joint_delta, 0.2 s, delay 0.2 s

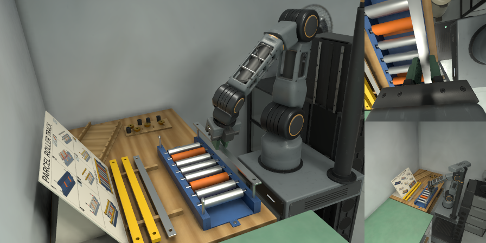R joints -15 -15 140 -24 63 -63, 300 -5 116, 0 -38 -93, -100 0 1, 21. Torso joints 398. Base. Camera 691 813 616, -28 -86 -42, -94 34 -8

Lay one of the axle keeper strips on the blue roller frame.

R501515511494476511479
